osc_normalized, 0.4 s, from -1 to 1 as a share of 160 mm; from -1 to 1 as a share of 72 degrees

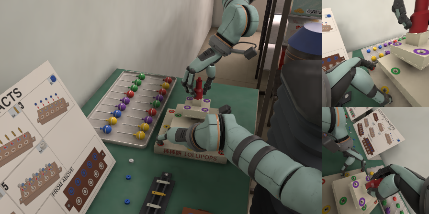R 359 -75 949, -2 1 -100, 95 32 -2, 17, tips 14 26 104, 21 55 105, 5 56 104. L 398 4 834, -8 -54 -84, -98 20 -4, 81, tips 14 7 103, 20 -88 105, 5 -90 106. Base. Camera 403 713 1398, 6 -84 -54, -100 -8 2

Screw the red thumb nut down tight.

[0.004, 0.007, 0.008, 0.000, -0.007, -0.469, 0.95, -0.005, 0.005, 0.003, -0.003, 0.007, 0.001, 0.000, 0.000, 0.000, 0.002, 0.005, -0.002, 0.000, 0.000, 0.000, -0.98, 0.000, 0.000, 0.000, 0.000, 0.000, 0.000, 0.000, 0.000, 0.000, 0.000, 0.000, 0.000]
